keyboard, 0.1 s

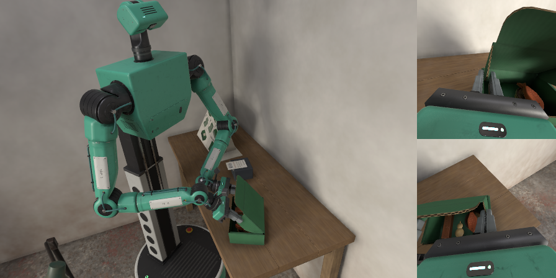R 52 870 818, 74 66 -9, -10 -2 -99, 2. L 92 904 1028, 97 16 -19, -20 5 -98, 15. Base. Camera 1016, -5 50 87, 100 9 0

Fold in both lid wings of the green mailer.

R> z40 L> x15
